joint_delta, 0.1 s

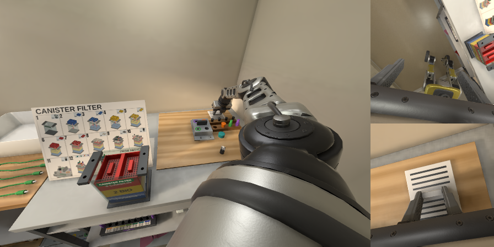R joints 69 77 -115 33 131 -38 -8, 336 -792 31, 30 -32 -90, -73 -68 1, 39. L joints 148 40 -115 101 134 -98 54, 362 179 417, 0 0 -100, 0 -100 0, 110. Torso joints 470. Base. Head -54 38. Camera 91 -69 506, 46 -64 -61, -81 -59 0

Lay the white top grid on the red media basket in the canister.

R501501501501500499499490 L500499500499500500500500 B500500500 E500500
